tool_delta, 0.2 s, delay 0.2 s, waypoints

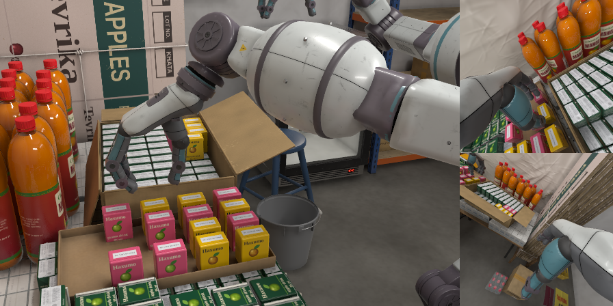R 171 195 1429, 0 100 0, -96 0 -26, 119, tips 21 -14 152, 30 130 154, 6 130 155. L -132 372 729, -2 100 -1, 96 2 28, 52, tips 21 -22 153, 33 -94 154, 9 -94 155. Base. Camera 622, 0 41 91, 100 0 0

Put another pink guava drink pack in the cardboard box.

R500500500t500500500 L407463501498499504499t500500500i500500500m500500500 B500500500
